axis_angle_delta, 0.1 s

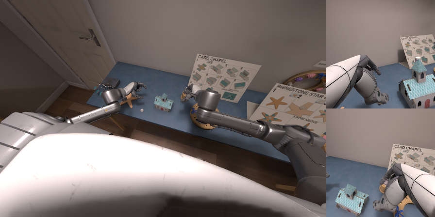R 529 26 211, 2 47 -88, 100 -5 0, 33, tips 13 17 134, 17 85 136, 7 47 80, -11 43 71. L 526 306 134, 31 -53 -79, -94 -3 -35, 38, tips 12 -13 134, 16 -88 135, 7 -47 80, -11 -43 72. Base. Head 18 61. Camera 116 22 764, 46 15 -88, 32 -95 0

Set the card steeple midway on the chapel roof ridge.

done
